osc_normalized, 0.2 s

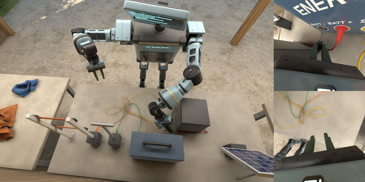R 388 -380 229, 31 15 -94, 43 -90 0, 31. L 660 121 51, 42 60 -68, 2 -75 -66, 13. Base. Camera 919 -63 997, -50 -7 -86, -9 100 -2

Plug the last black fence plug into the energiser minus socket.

[0.000, 0.000, 0.000, 0.000, 0.000, 0.000, 0.43, 0.047, 0.002, -0.001, 0.013, -0.005, -0.015, 1.00, 0.000, 0.000, 0.000]
